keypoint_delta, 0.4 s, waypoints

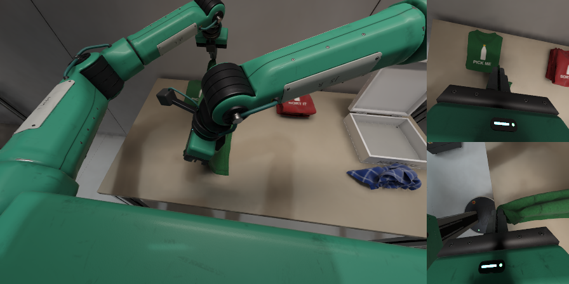R -59 362 210, -39 92 2, 12 3 99, 2. L 0 363 693, 6 89 46, 99 0 -13, 3. Base. Head 8 55. Camera 1473, 0 82 57, 100 0 0

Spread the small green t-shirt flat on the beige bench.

R549442498500500501499501492 L548445486497495511506495510 B500500500
